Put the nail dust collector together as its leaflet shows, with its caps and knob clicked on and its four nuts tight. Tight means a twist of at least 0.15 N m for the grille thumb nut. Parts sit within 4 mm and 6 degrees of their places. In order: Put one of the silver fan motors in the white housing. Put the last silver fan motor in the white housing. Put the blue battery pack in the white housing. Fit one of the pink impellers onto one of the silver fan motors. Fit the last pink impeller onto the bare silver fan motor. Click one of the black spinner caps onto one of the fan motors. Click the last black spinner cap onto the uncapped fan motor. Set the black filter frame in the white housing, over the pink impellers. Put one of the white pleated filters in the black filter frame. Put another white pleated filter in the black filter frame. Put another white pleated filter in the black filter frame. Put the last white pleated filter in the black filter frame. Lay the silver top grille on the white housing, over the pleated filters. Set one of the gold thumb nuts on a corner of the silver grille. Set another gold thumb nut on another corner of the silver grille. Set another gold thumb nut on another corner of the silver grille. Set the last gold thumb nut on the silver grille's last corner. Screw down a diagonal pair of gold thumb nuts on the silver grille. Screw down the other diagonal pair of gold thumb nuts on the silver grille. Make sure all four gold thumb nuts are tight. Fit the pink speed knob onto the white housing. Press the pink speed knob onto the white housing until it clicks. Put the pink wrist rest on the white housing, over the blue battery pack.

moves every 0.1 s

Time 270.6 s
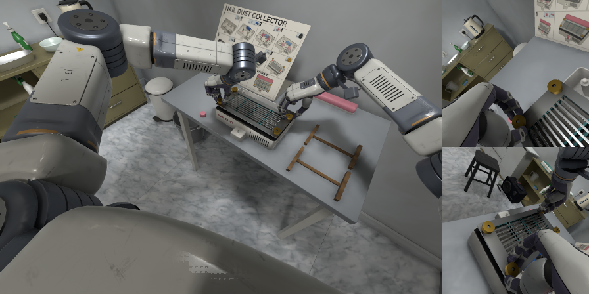C555 R564606360498600500404498527017t514530624i524562626m506562625r490541563l479539558e607564280 L503606381499600501556501417016t517468624i524437625m506437625r490460563l479461557e440540340 E523554

R498498500501553501500r500500497 L499499499500553500500t500485495i499507498m500508497r500500497
R498499500501551500500t503508498i499494498r500500497l501501498 L499499499501550499500t499486496m500507498l500500498e454498487
R499498500501547500500i499496499m500497499l500500498 L499498500501547499500t499487496i499506499r500500497l500500498
R499498500501544501500t503507498r500500497l500500498 L499498500501545499500t498489497i499505499m499506498l500500498
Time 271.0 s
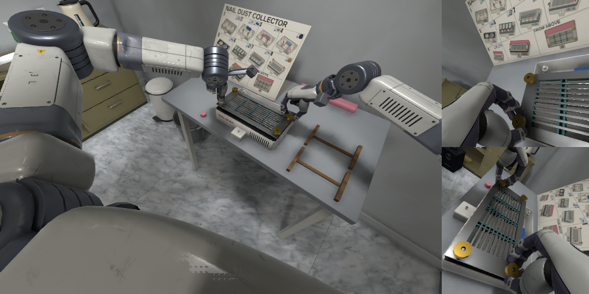C555 R564607360499600501435498576017t514530624i524562625m506562625r490541561l479540555e619561270 L503606381500600502501502400017t517468624i524437625m507436625r490460560l479460554e424539336 E523554

R500498501501544500500l500500498 L500498501501544499500t498491497i499504499m499505498r500499497l500499498
R500498500500545500500t503506499r500501497l500501498 L500498501501544499500t498492498i499503499m500504498l500499498e472503487
R500498500500544500500i499496499m500498499l500501498 L500498501500544499500t499494498
R499499500500542499500t503505499 L500498501500542499500i500502499r499499499l500499499
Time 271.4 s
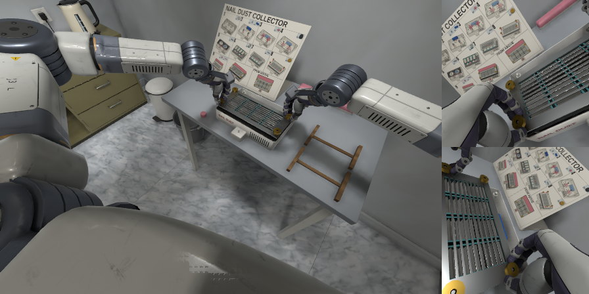C555 R564607360499600502489498599018t515530624i524562625m506562625r490541558l479540552e620558269 L503607381501600501445501417018t516469624i523437625m506436625r491459557l478459552e413540331 E523554

R499499500500539499500r499501499l500501499 L500498500501540499500m500504499r499498500
R499499500500537499500t503504499l500501500 L500498500501537499500t499492498i500503499
R499499499500536499500r500501500 L500499500501537499500t500489497i499504499m500506498r500499499e501506501
R499499499499536499500r500500501 L501499500500537499500t500488497r500499499
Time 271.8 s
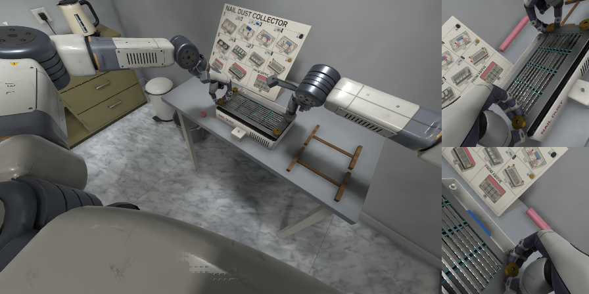C555 R564606360500600502545498589018t516530624i524563626m506563625r490542557l478542552e614558276 L503606381502600501408502461017t516469624i524437625m507436625r490457557l478458551e411543330 E523554

R499499499499536499500t502504499l501499501 L501499500500537500500
R499499500499540499500 L501499499500540500500t500489497
R500499500499547499500t501505499i499495498e461501526 L500499499500547500500t499490497m499505498e528515513
R500499500499553499500m500496499r500501499l500501499e455491528 L500499499500553500500t499491498i500502500m499504499
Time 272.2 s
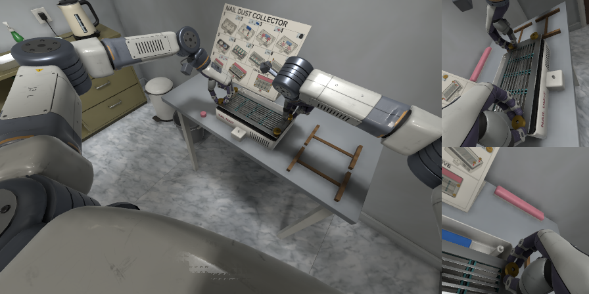C555 R564606360500600501581499558018t516530624i524563625m506562625r490542558l479541553e602560284 L503606381502600500400502508017t516469624i523437625m506437625r490457556l478458551e417548334 E523554

R499499500499557500500t501506499e451477528 L501499499500557500500t499492498m500504498
R499499501499559500500t501507498i499494498e447472525 L501499500500559500500t499493498
R500498501500560500500t502507498r500501499l500500499e444482523 L500500500501560501500t499494499i500501500m500503499
R499499501499558500500e443491517 L500500500501558502500t499495499m500502499r500501501l500500501e570500509
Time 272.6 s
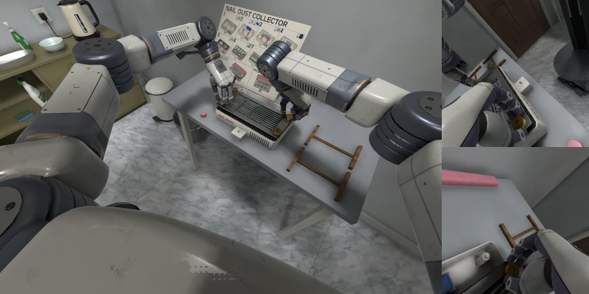C555 R564606360500600501596500473017t515530624i524562625m506562625r490543557l478542551e583551294 L503606382502600500443502582018t516470625i524437625m506437625r490457556l478458551e439551341 E523554

R499501500499550500500e445493513 L500501500501551502500t499495499i500499500r500501502l501501502
R499501500499539500500m500495498r500500499e449492509 L501501500501540502500t499496499m500501500r500501503e537495501
R499500500500522499500t503508498 L501501499501523502500t498497499r500501503l501501503
R498499501500509500500t505509498 L500501500500509502500r500501503
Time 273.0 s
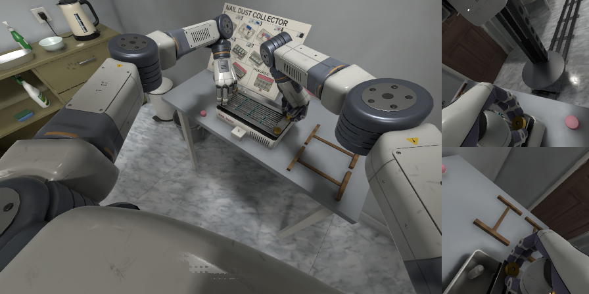C555 R564606360500600500575500434018t513530624i524562625m506563625r490543556l478541551e565549298 L503605382501600500485500599020t516471625i524436625m506437625r490459560l479460554e457550342 E523554

Rt506510498i498493498m500494497 Lt499496499i500501500l500501502
Rt507509498 L500501500t499495498
R499500500500499500500t506508498i498494498
R499499500500489500500t503503499i500497499m500497499 L499500500500489501500t499498500
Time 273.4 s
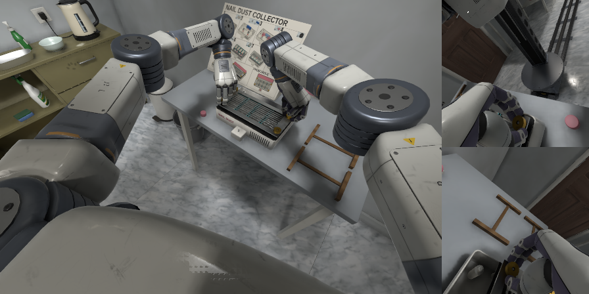C555 R564606360500600500575500434018t513530624i523563625m506563625r490543556l478541551e564549298 L503606382501600499485501599019t516471624i524437625m506437625r490459561l478461556e458550342 E523554

R500498501501475500500t500499500i501500500m500501500e532491496 L499499500500474501500t500501500i500499500m500499500
R500497501501459500500t499497500i501502500m500503500e546491492 L498498500500459500500t500503500i500497500m500497500
R500495501501449499500t498495500i500504500m500505500 L499497500499449500500t500505500i500494500m500495500
R500496499500443498500t500493500i500507500m500507500r500499502l500499501e549479484 L499498499499442499500t500507500i500492500m500493500r500500501l500500501
